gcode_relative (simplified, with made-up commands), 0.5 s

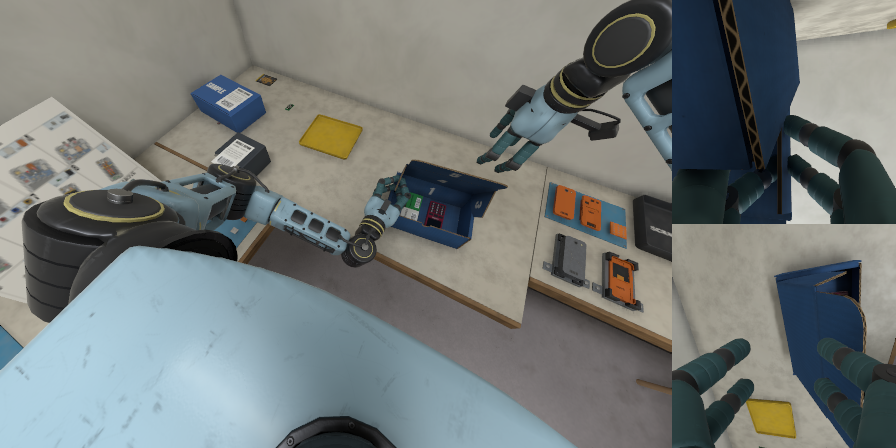R 554 -93 273, 22 9 -97, -97 5 -22, 51, tips 19 -33 131, 19 33 131, -19 33 131, -19 -33 131. L 508 62 112, 100 -4 -3, 4 99 12, 0, tips 19 5 129, 19 -8 130, -19 -5 130, -19 8 130. Base. Head 29 63. Camera 110 30 601, 40 22 -89, 48 -88 0

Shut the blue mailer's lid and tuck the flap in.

T1 G91 G1 X-2.3 Y64.5 Z-1.8 A-4.5 B2.5 C8.3 S55.1
T1 M100 (thumb) 0.0 -1.3 0.0
T1 M100 (index) 0.0 1.2 0.0
T1 M100 (middle) 0.0 1.7 0.0
T1 M100 (ring) 0.0 -1.2 0.0
T2 G91 G1 X-0.1 Y0.8 Z0.0
